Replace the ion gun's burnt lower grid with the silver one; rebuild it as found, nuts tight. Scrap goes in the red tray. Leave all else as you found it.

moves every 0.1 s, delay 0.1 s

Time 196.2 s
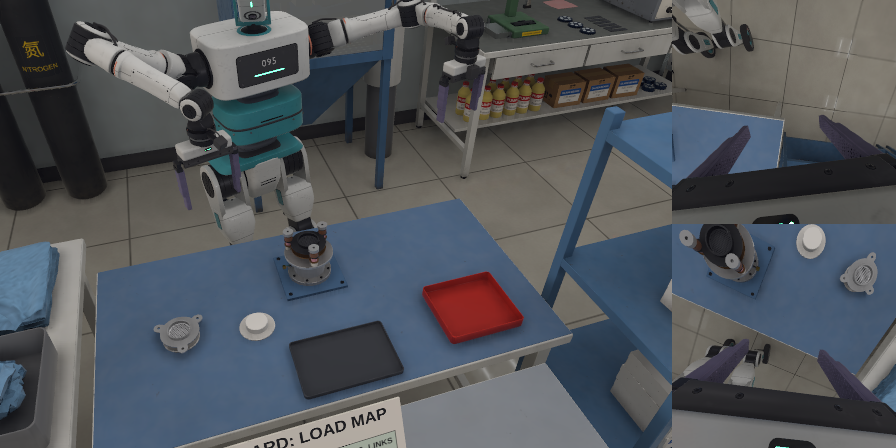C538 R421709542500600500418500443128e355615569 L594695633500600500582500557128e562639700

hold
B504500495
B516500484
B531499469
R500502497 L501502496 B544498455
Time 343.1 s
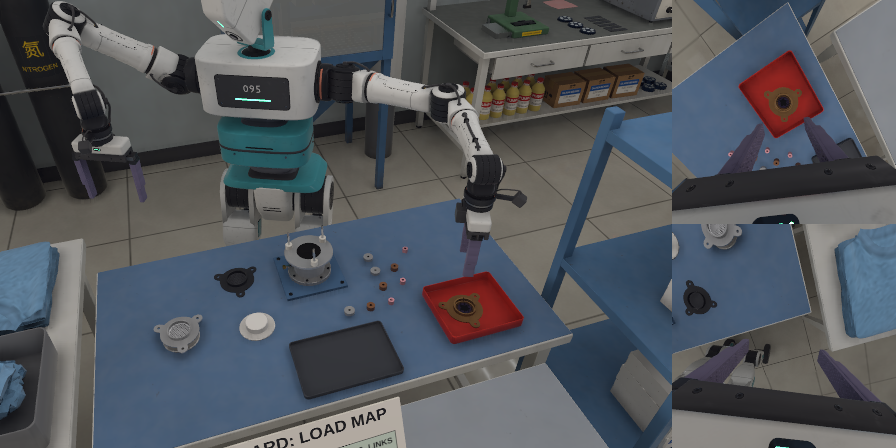C538 R358708542500600500401500512128e327616606 L577717494501600500494500400074e573651570

L454487507500493501500
L451496508501493501500
L450500508501493501500
L450501508500493501500e497496496
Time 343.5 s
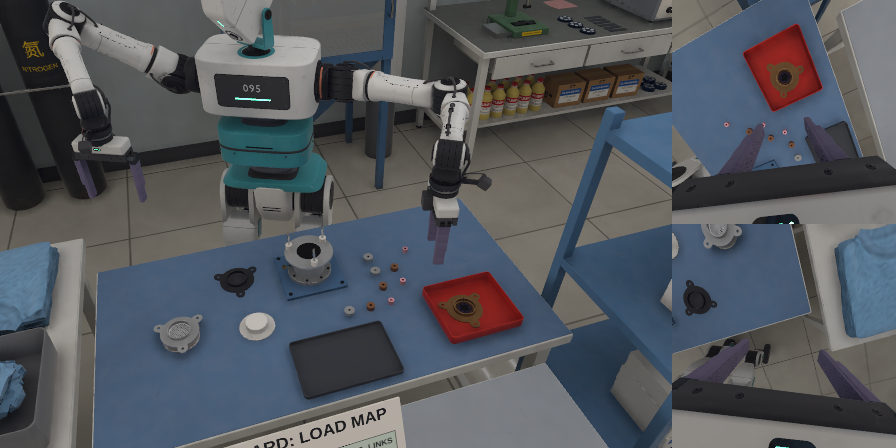C538 R358709542500600500401500512128e327615606 L556714498501600500505500400074e573650571

L450500508500493501500
L450500507501492501500
L450501507501492501500
L450500508500493501500
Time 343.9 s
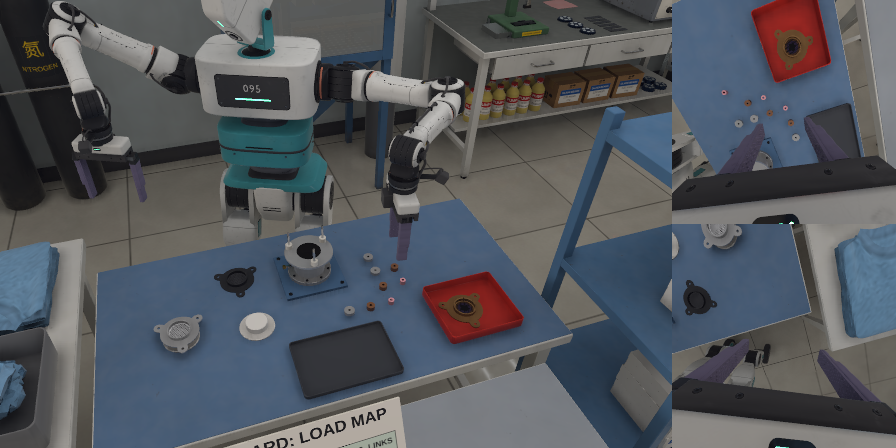C538 R358708542500600500401500512128e326616606 L533714501500600500516500401074e570649566

L450500508500493500500e487493485
L451500508500493500500e484490483
L451500507500492501500
L451501508501492501500
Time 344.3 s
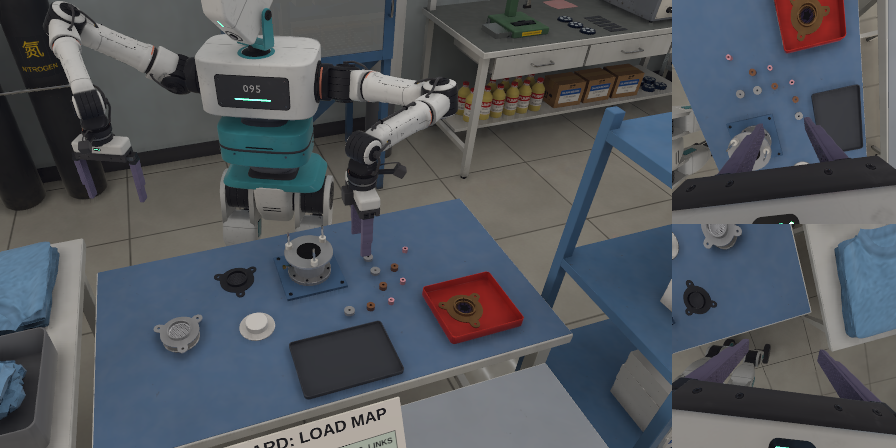C538 R358708542500600500401500512128e327616606 L511714504501600499527499404074e563645559

L457505507501494501500
L469510505500495501500
L483510503
L494505501500499500500
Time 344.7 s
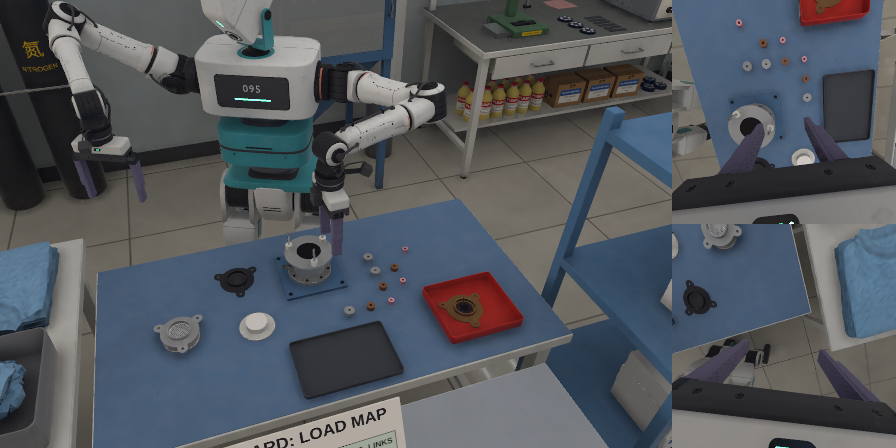C538 R358709542500600500401500512128e327616606 L497717507500600500534500406074e557645553

hold
hold
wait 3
L501500499
hold
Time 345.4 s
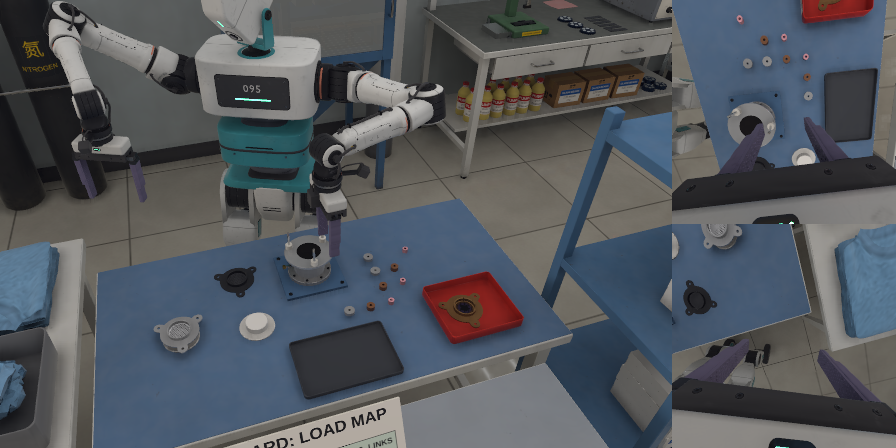C538 R358708542500600500401500512128e326616606 L497717507500600500535500406074e556646552

hold
hold
B500500498
B499500493
B498500485
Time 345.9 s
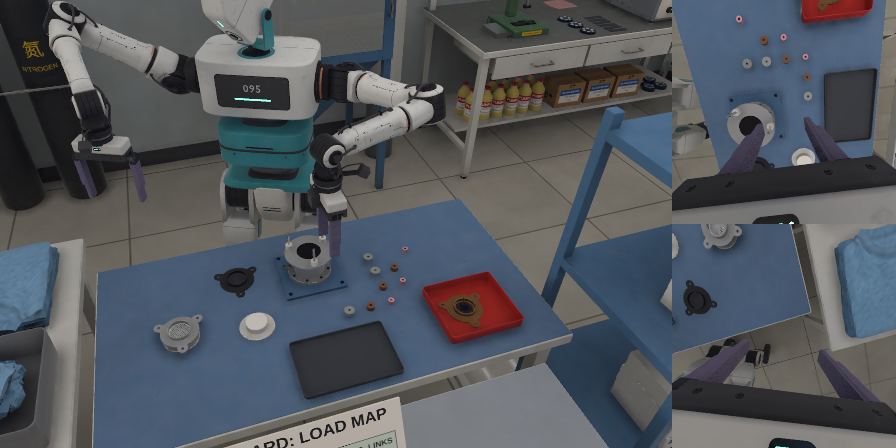C538 R357708543500600500401500512128e326616607 L497717506500600500534500406074e556646552

B497500477
L499499500 B496500470
R499500501 B495500462
B494500455
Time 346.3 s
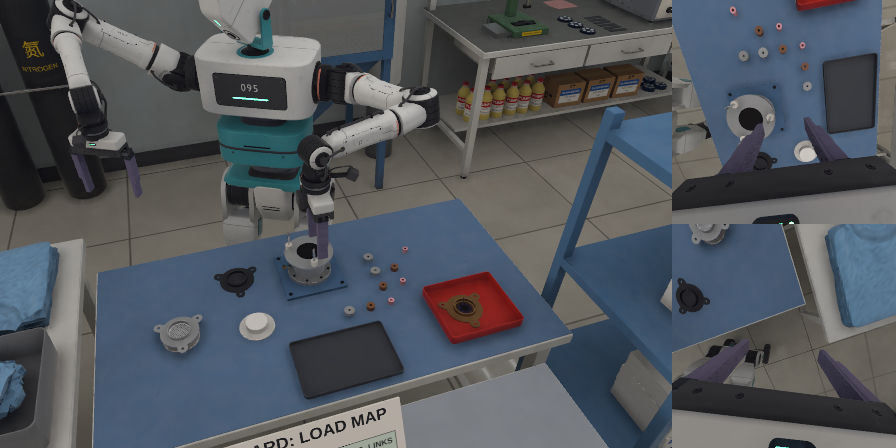C538 R351709552500600500402500520128e325616620 L487717504500600500527500404074e548645544

B493501449
L499500500 B492501443
B491500437
B491500433
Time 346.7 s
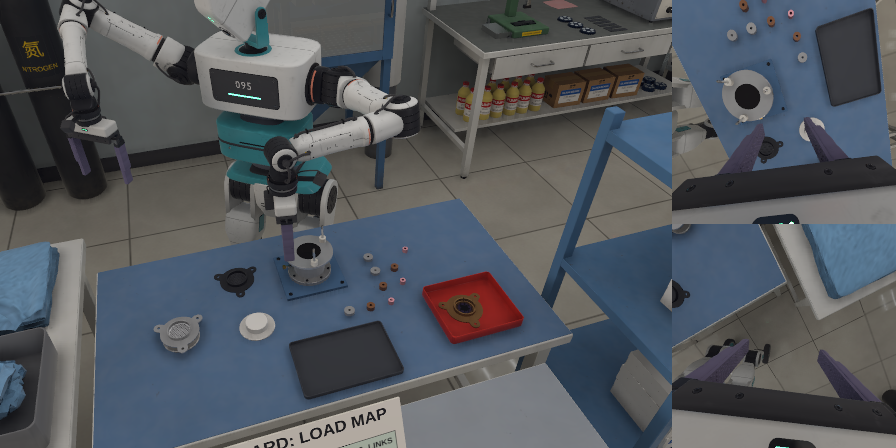C538 R340708572500600500407500536128e326616646 L466717503500600500511500401074e532645531

B491501429
B490501425
L500500500 B489501422
R500500501 B489501420
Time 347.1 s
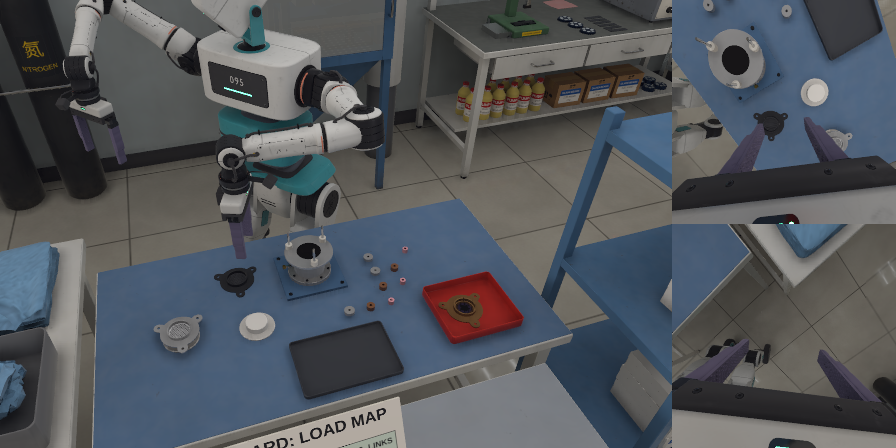C538 R330708602500600500417500556128e333616678 L438717507500600500488500401074e508645519

B489501419
B489500419
B489500419
B490501420
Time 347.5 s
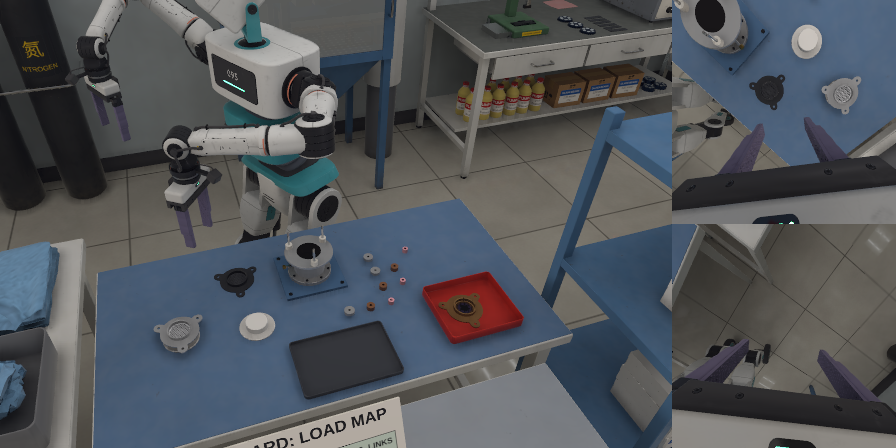C538 R328709638500600500434500575128e350616710 L408717518501600500464500407074e479645513

B490501422
B490501425
B490501428
B491501431
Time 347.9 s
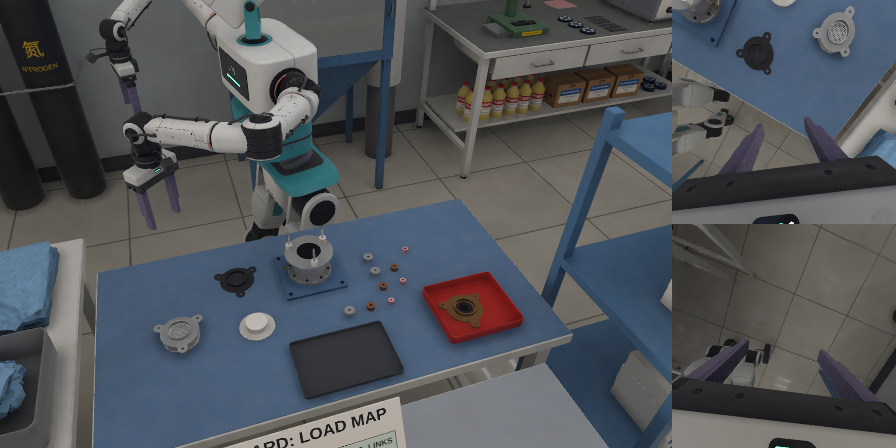C538 R335709671500600500453500588128e372616736 L384717535501600500443500418074e452645513

B491500436
B492500442
B493500448
L501500499 B494501454
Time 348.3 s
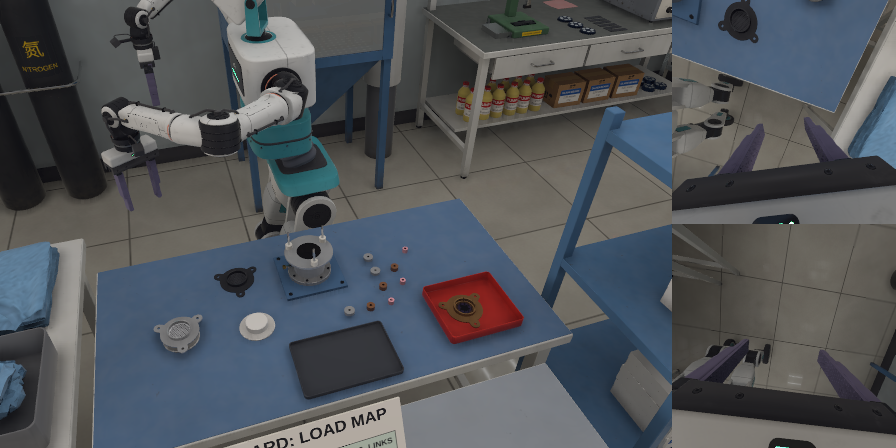C538 R345709696500600500471500596128e393616751 L368717554500600500428500431074e431645518

B495500460
R500500499 B496500467
B497500475
B497500483
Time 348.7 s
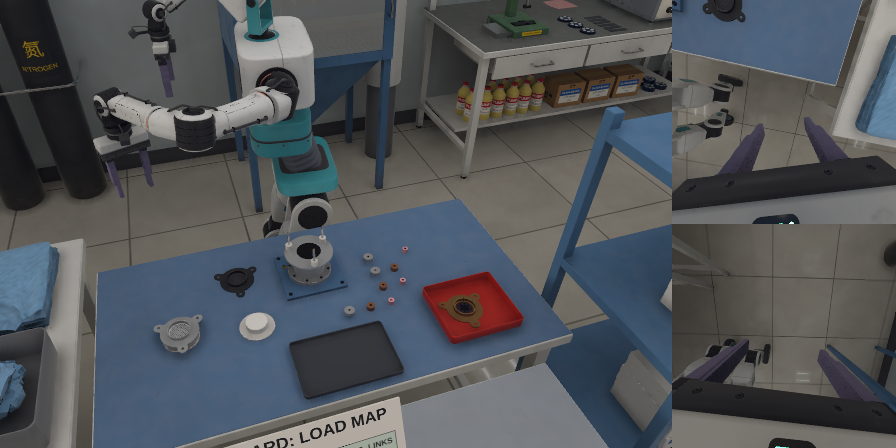C538 R354709709500600500482500598128e407616758 L360717565500600500420500440074e420645523

R499500499 L501500499 B498500491
L501500499 B502500498
B510500500
R499500499 B522500500
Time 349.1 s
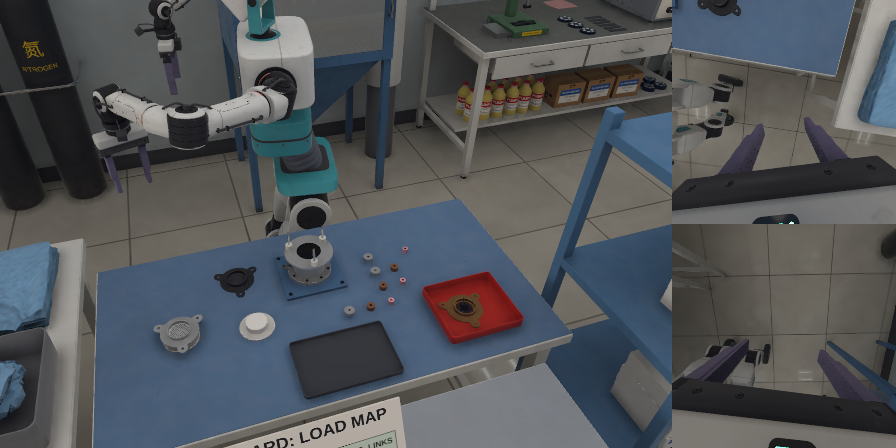C538 R355708712500600500485500599128e407616759 L358717568500600500419500441074e417646523

B534500500
R498501500 B544500500
B551500500
B558500501
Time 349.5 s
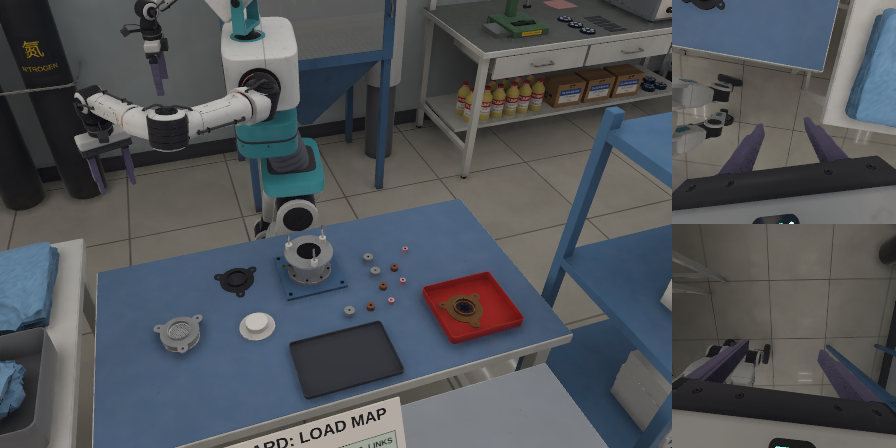C538 R339708709500600500485500599128e389616756 L342717565500600500419500441074e399646520

B562500501
B564500500
B563500500
B560500500
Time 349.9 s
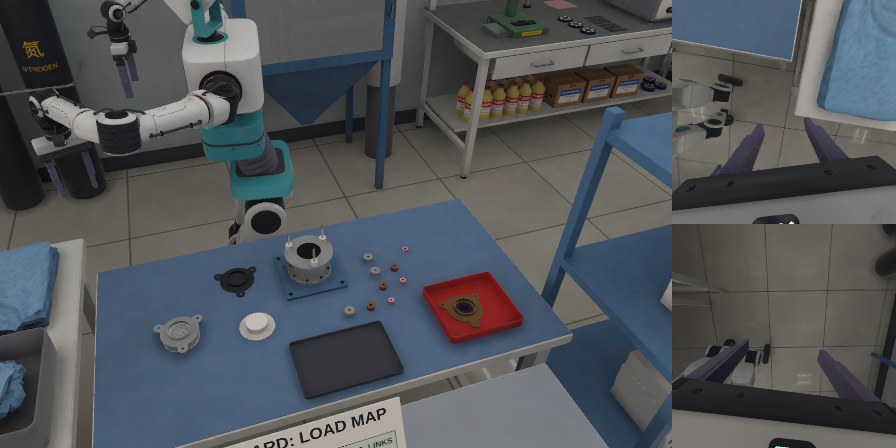C538 R311709705500600500485500599128e361616752 L315717561500600500419500441074e372646516

B555500500
B548500500
B539500500
B529500500
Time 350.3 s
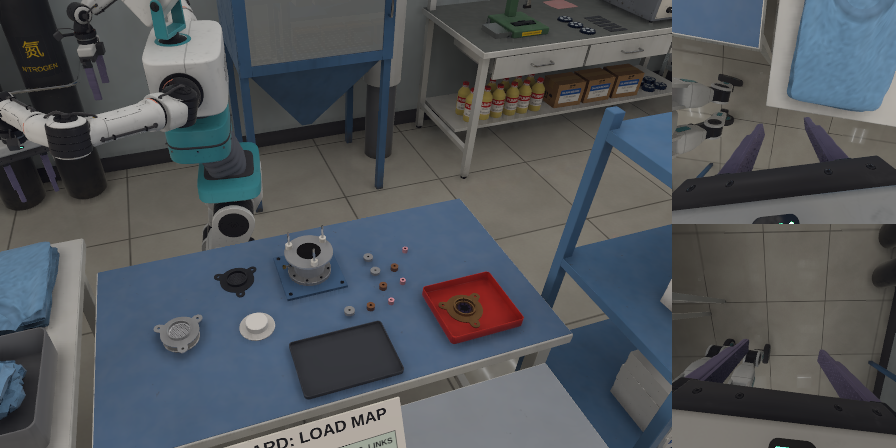C538 R288709701500600500485500599128e339616748 L291717557500600500419500441074e350646512

B517500500
B506500501
B500500506
B499500514
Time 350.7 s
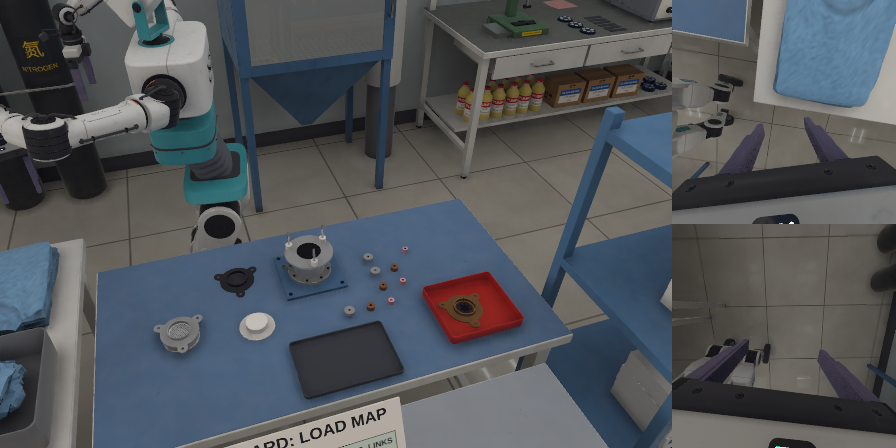C538 R281709700500600500484500599128e334616747 L285717556500600500419500441074e346646511

B500500523
R499500499 L499501499 B501500532
L500500499 B501500540
R500500499 L501500499 B500500548
